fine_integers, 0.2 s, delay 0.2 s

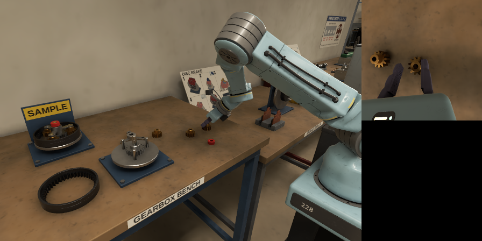R 100 -513 35, 20 -60 -77, -95 -32 0, 40. Base. Camera 741 65 431, -58 -70 -42, -77 64 1
10026,-51272,3520,21367,-15386,7677,4025,0,0,0

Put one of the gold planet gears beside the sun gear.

10087,-51196,3347,21367,-15379,7688,25,-12,0,0
